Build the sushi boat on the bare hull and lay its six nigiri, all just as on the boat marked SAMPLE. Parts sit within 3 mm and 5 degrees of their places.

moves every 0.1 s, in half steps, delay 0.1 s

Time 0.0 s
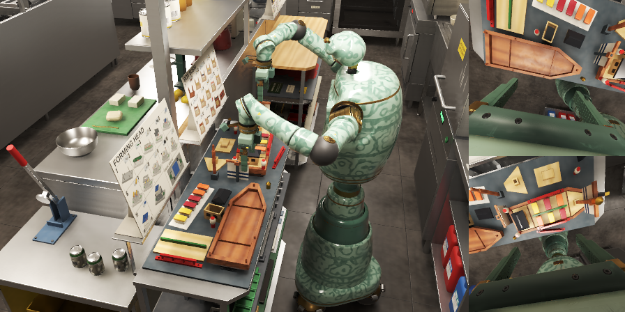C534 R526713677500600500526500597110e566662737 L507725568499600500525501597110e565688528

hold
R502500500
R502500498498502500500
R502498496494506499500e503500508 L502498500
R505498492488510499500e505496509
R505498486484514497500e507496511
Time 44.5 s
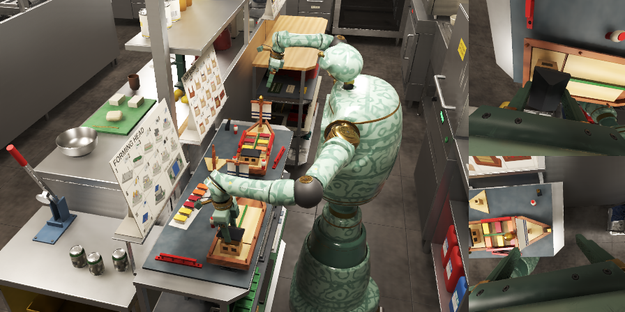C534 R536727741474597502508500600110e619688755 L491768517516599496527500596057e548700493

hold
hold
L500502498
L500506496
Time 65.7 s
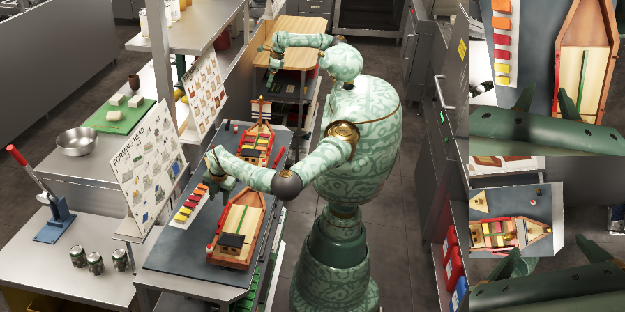C534 R536727741474597502508500600110e619688755 L478764563493599512587511452045e532702505

L505488629496532520500
L506488631496536520500
L506486631494538522500
L508488631492542523500
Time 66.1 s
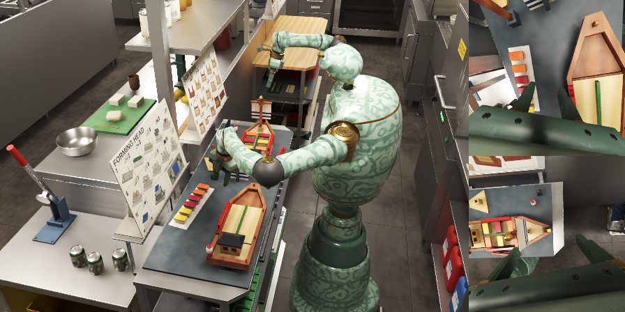C534 R536727741474597502508500600110e619688755 L479761595481598511568521429045e517699525

L508490629488546525500
L506492629486550527500
L505498627481554528500
L501510625477556530500e483504625
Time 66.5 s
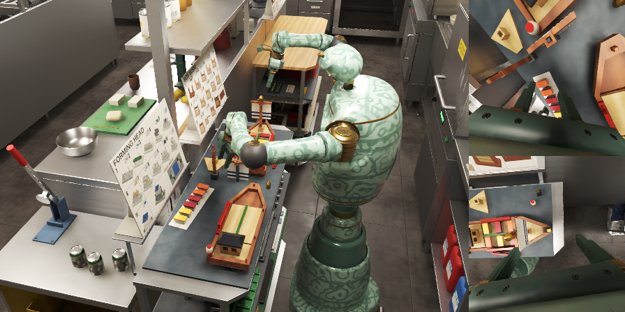C534 R536727741474597502508500600110e619688755 L481760619469595510540523411045e510699543

L495524618475556528500e493514620
L490542610476552524500
L483560603478542520500
L478566588485528515500
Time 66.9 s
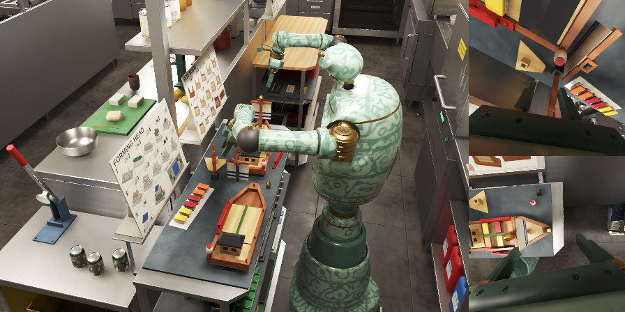C534 R536727741474597502508500600110e619688755 L480765646455589509497508400045e509702570

L477568572493516507500
L478558548
L479546528500502502500
L485530513
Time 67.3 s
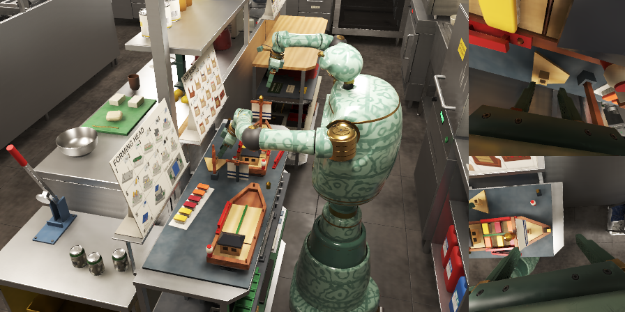C534 R536727741474597502508500600110e619688755 L475780663451587508483500401045e514715590

hold
hold
hold
L498500498
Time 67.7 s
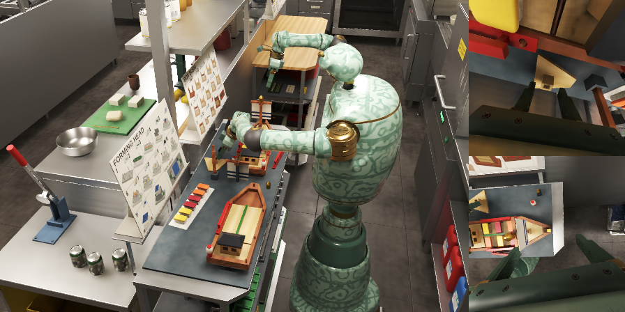C534 R536727741474597502508500600110e619688755 L474782664451587508483500402045e515716590

L498502500
L492510499500502500500
L484520501
L480528502
